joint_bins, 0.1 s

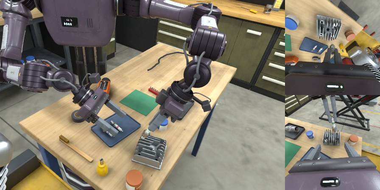R joints 36 9 -42 94 -58 -32 -139, 502 165 122, 27 77 -58, 96 -27 8, 80. L joints 86 61 -82 84 -78 22 11, 539 273 145, 6 -48 -87, 96 -22 19, 11. Torso joints 773. Base. Camera 968 176 588, -79 10 -60, 8 99 7

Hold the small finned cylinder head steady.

130 124 125 123 129 123 130 250 137 121 114 117 125 134 135 0 129 128 128 128
